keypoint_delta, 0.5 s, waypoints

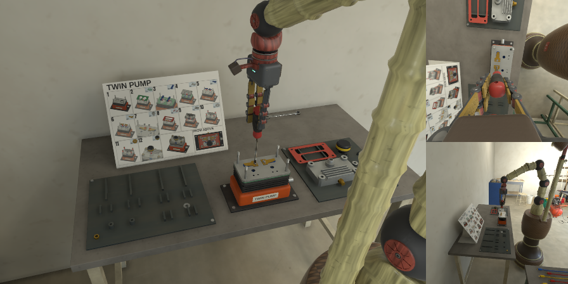R 129 500 804, -1 100 1, 38 1 -93, 31. Base. Camera 1582, 0 59 81, 100 0 0

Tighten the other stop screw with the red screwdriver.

R498502502521500494484499504 B500500500
